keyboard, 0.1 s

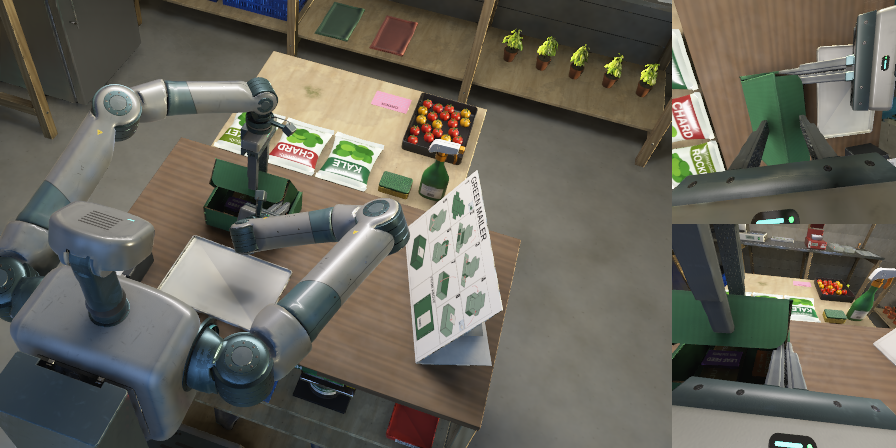R -44 1409 1179, 30 52 80, 93 4 -37, 2. L -115 1350 1227, -4 99 -11, -30 -11 -95, 57. Base. Camera 1529, 5 78 62, 100 -7 0

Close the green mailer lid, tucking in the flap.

R> x2 L> x1
